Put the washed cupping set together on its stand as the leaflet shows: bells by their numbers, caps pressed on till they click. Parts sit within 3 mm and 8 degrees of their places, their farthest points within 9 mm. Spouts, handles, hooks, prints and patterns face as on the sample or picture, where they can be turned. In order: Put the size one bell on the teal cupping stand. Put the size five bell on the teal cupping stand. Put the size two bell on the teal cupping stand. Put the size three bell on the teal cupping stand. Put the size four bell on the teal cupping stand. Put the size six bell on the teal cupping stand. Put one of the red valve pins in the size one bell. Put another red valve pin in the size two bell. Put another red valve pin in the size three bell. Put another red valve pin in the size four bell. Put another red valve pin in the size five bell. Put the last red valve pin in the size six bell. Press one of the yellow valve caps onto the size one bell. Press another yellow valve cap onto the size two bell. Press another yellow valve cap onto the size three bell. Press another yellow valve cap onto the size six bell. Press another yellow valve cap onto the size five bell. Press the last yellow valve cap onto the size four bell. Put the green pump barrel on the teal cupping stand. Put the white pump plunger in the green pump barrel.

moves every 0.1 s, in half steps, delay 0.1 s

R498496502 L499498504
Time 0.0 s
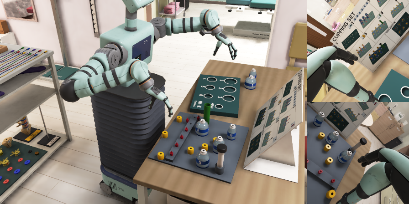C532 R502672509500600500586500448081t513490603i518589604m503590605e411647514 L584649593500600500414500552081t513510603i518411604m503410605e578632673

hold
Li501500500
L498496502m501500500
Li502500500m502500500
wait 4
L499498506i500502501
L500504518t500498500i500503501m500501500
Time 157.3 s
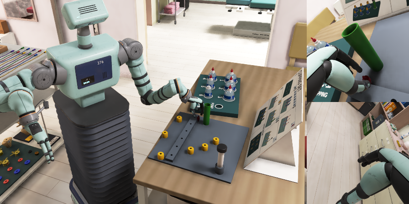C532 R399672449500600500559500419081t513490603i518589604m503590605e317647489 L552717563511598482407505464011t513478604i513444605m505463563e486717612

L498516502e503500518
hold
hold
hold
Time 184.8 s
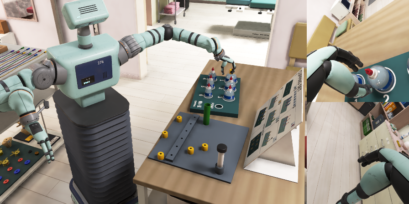C532 R400672449500600500559500419081t513490603i518589604m503590605e317647489 L601695634502600499401502485039t513487605i520435606m505435605e515644673

L433500409500528500500
L430500412500530500500
L428500414498530502500e504490497
L424500417498530502500
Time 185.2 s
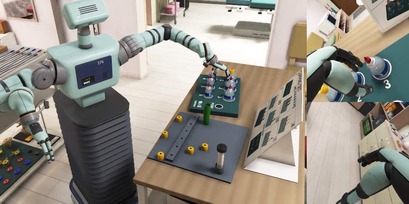C532 R400672449500600500559500419081t513490603i518589604m503590605e317647489 L587696614501600499400502506039t513487605i520435606m505435605e515643673

L423500419500530500500
L421500422500530500500
L418500425500530500500
L414500427498530500500
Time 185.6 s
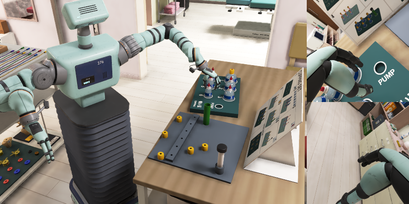C532 R400672449500600500559500419081t513490603i518589604m503590605e317647489 L570697597501600500404501528039t513487605i520435606m505435605e517641671

L413500430498530500500
L410500434500530502500e529466462
L410504436500530500500e535446448
L408514439500530500500e539434431
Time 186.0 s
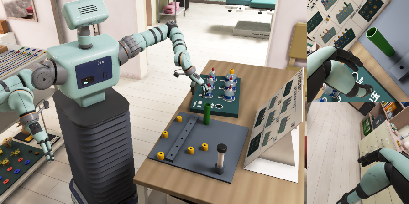C532 R400672449500600500559500419081t513490603i518589604m503590605e317647489 L550698581501600500412501548039t513487605i520435606m505435605e522636665

L411522442498528500500
L426536456498524500500e534398373
L445546470500518500500
L464546483500512502500
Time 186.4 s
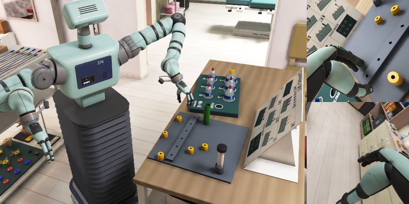C532 R400672449500600500559500419081t513490603i518589604m503590605e317647489 L532704570501600500424501564039t513487605i520435606m505435605e530617644

L482536491
L494520499
hold
hold
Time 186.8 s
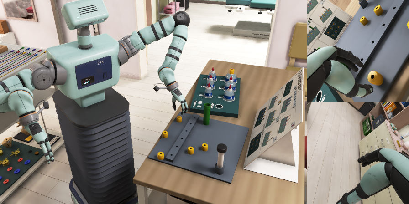C532 R400672449500600500559500419081t513490603i518589604m503590605e317647489 L527712567500600500427500568039t513487605i520435606m505435605e533613627

hold
hold
hold
hold
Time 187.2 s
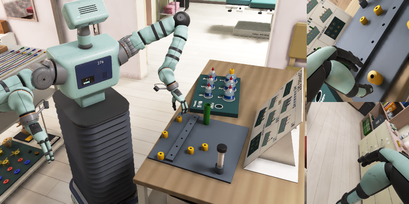C532 R399672449500600500559500419081t513490603i518589604m503590605e317647489 L527712567500600500427500568039t513487605i520435606m505435605e533613627

L501498504
hold
hold
hold
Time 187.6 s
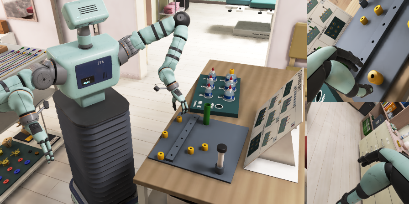C532 R400672449500600500559500419081t513490603i518589604m503590605e317647489 L527712567500600500427500568039t513487605i520435606m505435605e533613628

L499512496
L500528492
L500534492
L497534495
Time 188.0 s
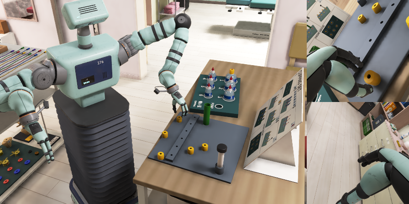C532 R399672449500600500559500419081t513490603i518589604m503590605e317647489 L527716566500600500427500568039t513487605i520435606m505435605e534614623

L498528498e505516464
L498520502e502510469
Le501504484
L498500502
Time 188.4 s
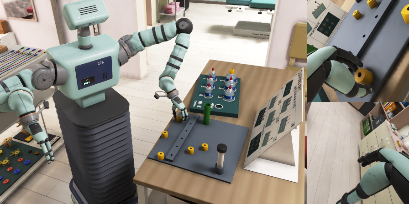C532 R400672449500600500559500419081t513490603i518589604m503590605e317647489 L527722565500600500427500568039t513487605i520435606m505435605e535617615

hold
Lt500497500i500504500m500503500
Lt500494500i500506500m500505500
Li500506500
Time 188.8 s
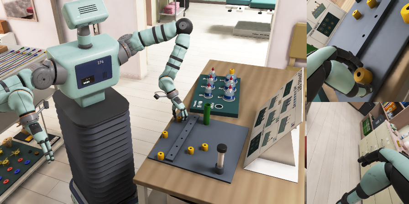C532 R399672449500600500559500419081t513490603i518589604m503590605e317647489 L527723566500600500427500568036t513485605i520437606m505436605e535618614

Lt500495500i500507500m500505500
Lt500495500i500507500m500505500
Li500507500m500505500
Lt500500499i500502499m500505500
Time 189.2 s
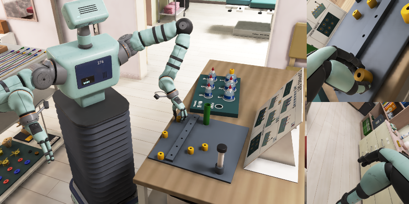C532 R399672449500600500559500419081t513490603i518589604m503590605e317647489 L527723566500600500427500568024t513480605i520445606m505443605e535617614

Lm500505500
Lt501493499i499505499m500501500
Lt501487498i499507499m500502499
Lt501487498m500502498
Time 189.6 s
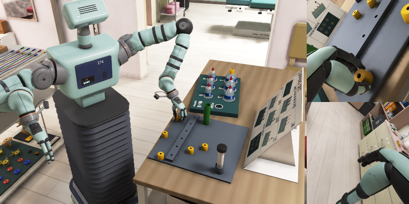C532 R399672449500600500559500419081t513490603i518589604m503590605e317647489 L527723565500600500427500568022t513480604i520446606m505445606e535617614

Li499507498m500503498
Lm500504498
hold
hold
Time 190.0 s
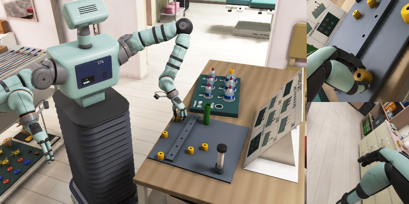C532 R400672449500600500559500419081t513490603i518589604m503590605e317647489 L527723565500600500427500568021t512479605i521447606m505444605e535617614

L505486503t501488497
L512474510
L529470523500496500500i498508498m500505498
L550468537500490500500
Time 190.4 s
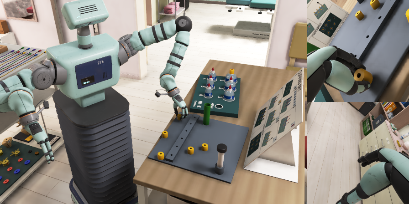C532 R400672449500600500559500419081t513490603i518589604m503590605e317647489 L529719567500600500427500568021t512479605i521447606m505444605e535616618

L567466552500482500500t502487496
L578466562500476498500t502485496i499509497e476510615
L563474553500478500500e477510582
L544482538500484500500m500506498e484480522
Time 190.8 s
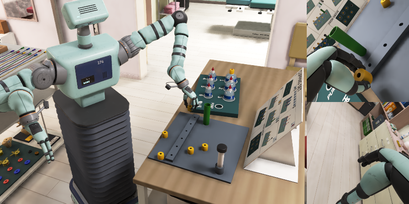C532 R400672449500600500559500419081t513490603i518589604m503590605e317647489 L544713578500600500418500557020t512479604i521447606m505445605e531615640

L542482535502484500500
L546480538502482500500
L557476550502478498500
L572470567502474498500
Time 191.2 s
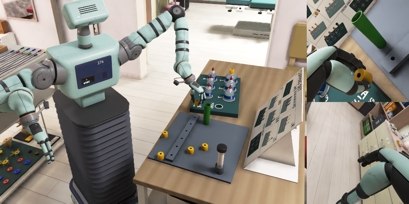C532 R400672449500600500559500419081t513490603i518589604m503590605e317647489 L554710585500600500411500546020t512479604i521447606m505445605e527608641

L580466576500472500500
L580468576500470500500
L578468576502470498500e488474480
L576468577502470498500e493480475
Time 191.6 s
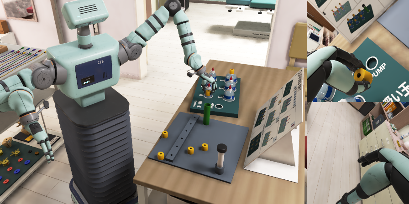C532 R400672449500600500559500419081t513490603i518589604m503590605e317647489 L572703601500600499404500526020t512479604i521447606m505445605e522599638

L574468577502470500500e498486472
L572470577502470500500t503486496e504492467
L571470580502470498500e510498457
L569472580500472498500
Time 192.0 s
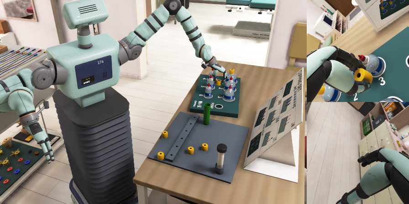C532 R400672449500600500559500419081t513490603i518589604m503590605e317647489 L588697618500600500400500504020t513479604i521447606m505445605e521595633

L563474573500474498500
L556480564502478500500
L543486555502484500500
L534492546502488498500
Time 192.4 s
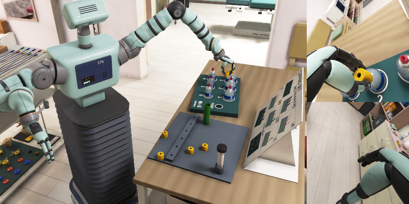C532 R400672449500600500559500419081t513490603i518589604m503590605e317647489 L602692632500600500401500486020t513479604i521447606m505445605e525598622

L523500536
L515506524500496500500
L507504513500498500500
hold
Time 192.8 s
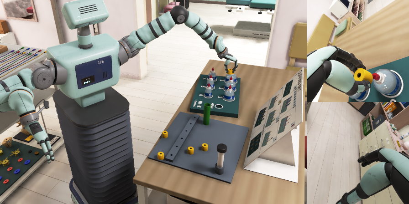C532 R400672449500600500559500419081t513490603i518589604m503590605e317647489 L607693639500600500402500481020t513479604i521447606m505445605e529603620

hold
hold
hold
hold
L496498501
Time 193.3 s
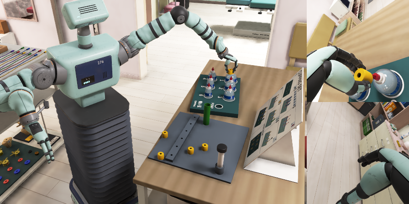C532 R400672449500600500559500419081t513490603i518589604m503590605e317647489 L607693639500600500402500482020t513479604i521447606m505445605e529604621

hold
hold
L498496500
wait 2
L507506495500500498500
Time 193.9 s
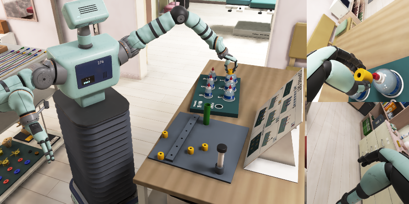C532 R400672449500600500559500419081t513490603i518589604m503590605e317647489 L607693639500600500402500481020t513479604i521447606m505445605e529604621

L514514489498500498500
L509520492498500498500
L502522498
L498520502498500498500
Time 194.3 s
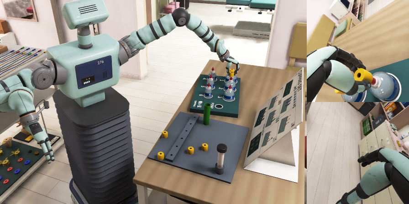C532 R400672449500600500559500419081t513490603i518589604m503590605e317647489 L609697637501600499402501481020t513479604i521447606m505445605e531607621

L498516502
L496514503
L498514500
L498514500
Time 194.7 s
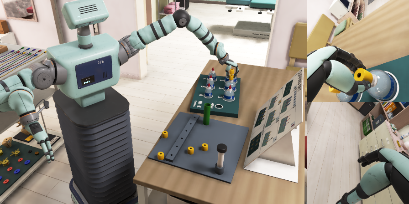C532 R400672449500600500559500419081t513490603i518589604m503590605e317647489 L609701637502600498402501481020t513479604i521447606m505445605e532609624

L498512502
L498506500
hold
hold
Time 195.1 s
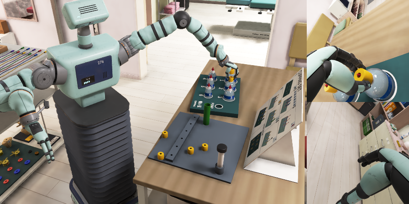C532 R400672449500600500559500419081t513490603i518589604m503590605e317647489 L609704637502600498402501481020t513479604i521447606m505445605e532611625

hold
L498498500t503478493i497512496m499509497
L498500500t504471489i496516494m499512495
L498502502t504470489
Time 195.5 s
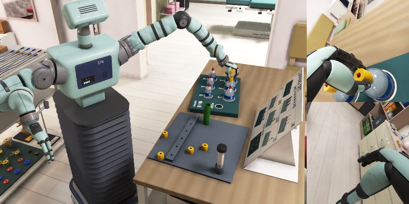C532 R400672449500600500559500419081t513490603i518589604m503590605e317647489 L609704637502600498402501481020t513478604i521447606m505445605e533611625

L498506502t504470488i497517493m500513494
L498510502
L498514502
L498514502500500500500
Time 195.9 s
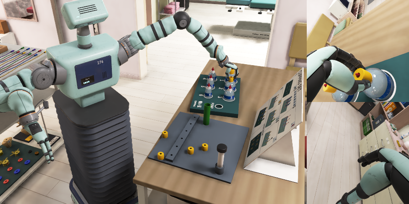C532 R399672449500600500559500419081t513490603i518589604m503590605e317647489 L609705637502600498402502481019t514478604i520447606m505446604e533612626

L498516502
L499518504
L499520504
hold
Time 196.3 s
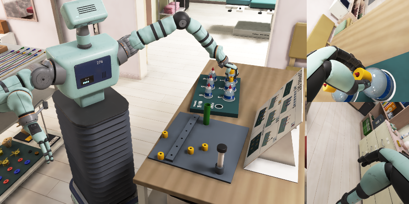C532 R399672449500600500559500419081t513490603i518589604m503590605e317647489 L609705637503600498402502482019t514477604i520447606m505445604e533613626

hold
hold
L501510504t502475491i498516495m499511496
L501502504t501478493i498514496m500509497
L500496502t501481494i498513496
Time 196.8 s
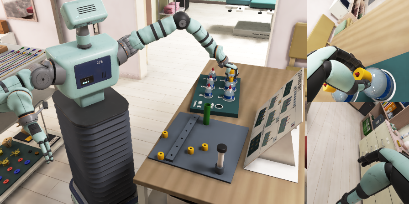C532 R399672449500600500559500419081t513490603i518589604m503590605e317647489 L609705637503600498402502482019t514477604i520446606m505445604e533613626

L498490502t501482494i498512496m500508497
L498488502t501482495i498511497m500507498
L496486503t502483495i498510497
Lt502484496
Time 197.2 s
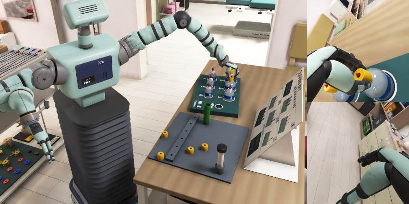C532 R400672449500600500559500419081t513490603i518589604m503590605e317647489 L609704637502600498402501481020t513478604i521447606m505445605e532611625

Lm499507498
Lt502484496
Li498509497
hold
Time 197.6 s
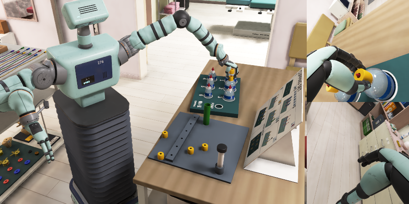C532 R400672449500600500559500419081t513490603i518589604m503590605e317647489 L609703637502600498402502481020t513479605i520447606m505445605e532610625

Lt502485496m500506498
hold
L498500500
L498506500
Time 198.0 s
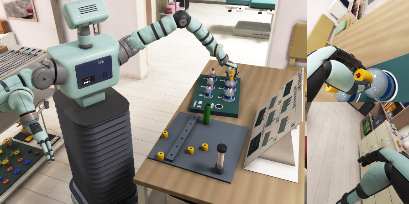C532 R400672449500600500559500419081t513490603i518589604m503590605e317647489 L609703637502600498402502481020t513479605i520447606m505445605e532610625

L498506500
Lt502488497i499507498m500504498
Lt501496499i500502499m500502499
Lt500501500i500499500m500499500
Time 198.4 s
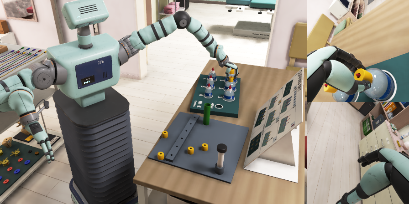C532 R400672449500600500559500419081t513490603i518589604m503590605e317647489 L609704637502600498402502481020t513479605i520447606m505445605e532611626

Lt500501500i500499500m500499500
Lt500502500i499498500m500498500
Lt500502500i500498500m500497500
Lt500505500i500493500m500494500
Lt500506500i500491499m500493500
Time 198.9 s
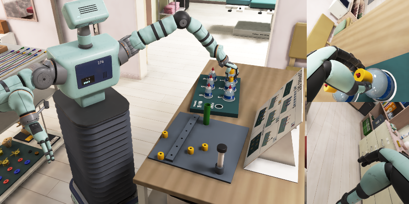C532 R400672449500600500559500419081t513490603i518589604m503590605e317647489 L609704637502600498402502481026t513481605i520444606m505442605e532611626

Lt500503500
Li500497500
Li500499500
hold
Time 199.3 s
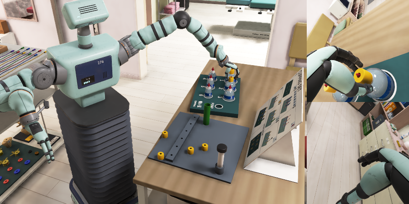C532 R400672449500600500559500419081t513490603i518589604m503590605e317647489 L609704637502600498402502481038t513486605i520435606m505436605e532611626

L498494500
L498478500
L498456500t500501500i500499500m500499500
L498428500
L496406501
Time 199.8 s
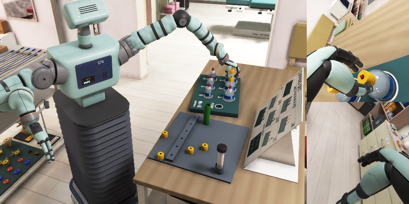C532 R400672449500600500559500419081t513490603i518589604m503590605e317647489 L609700637502600498402502482038t513486605i520435605m505435605e531609624

L496394501e472452461
L498394500e468452484
L498408502e469458506
L498426502e473468518
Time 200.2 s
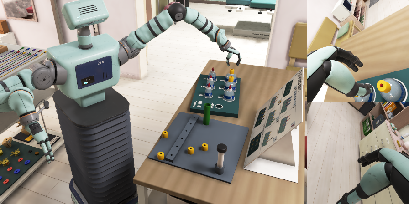C532 R400672449500600500559500419081t513490603i518589604m503590605e317647489 L609679637502600498402502482039t513486605i520435605m505435605e525598618

L498448502e481480516
L500464502e488488511
L500482500e495494505
L498494500
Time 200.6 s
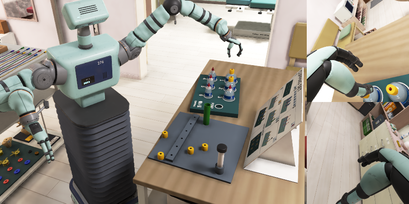C532 R400672449500600500559500419081t513490603i518589604m503590605e317647489 L609667637502600498402502481039t513486605i520435605m505435605e520592621

hold
hold
L498498500
L502500498498500498500
L506504489493502493500
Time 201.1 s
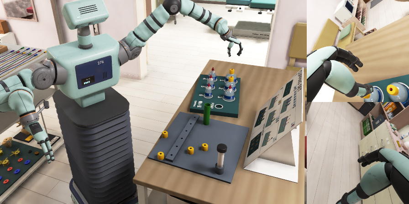C532 R400672449500600500559500419081t513490603i518589604m503590605e317647489 L609666637502600498402502481039t513486605i520435605m505435605e520592622

L516512476483504487500
L524520465474504481500
L531522449469502476500
L534522434464498471500
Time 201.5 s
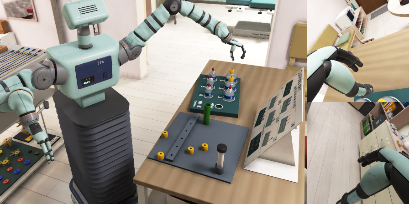C532 R400672449500600500559500419081t513490603i518589604m503590605e317647489 L614670630513598483402510483039t513486605i520435605m505435605e521594629

L533522418457492470500
L530520402454486474500e522570569
L518520386454480485500e525588566
L500522365457478498500e532606551
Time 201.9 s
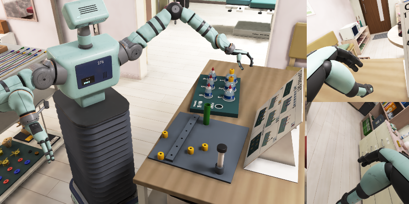C532 R400672449500600500559500419081t513490603i518589604m503590605e317647489 L621675610533584456407521470039t513487605i520435605m505435605e525605642

L477518343462482512500e538616527
L448512329471492526500e542620498
L417508319484510534500e543616469
L392508326501526536500e542612443
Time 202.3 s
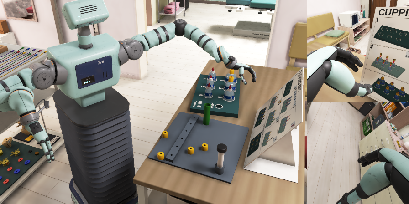C532 R400672449500600500559500419081t513490603i518589604m503590605e317647489 L614679574527575440409499458039t513487605i520435605m505435605e533629648

L377506341518540531500e536604424
L369502363531552520500e529590409
L372498387538558509500e519578402
L379490404540562498500e512564394
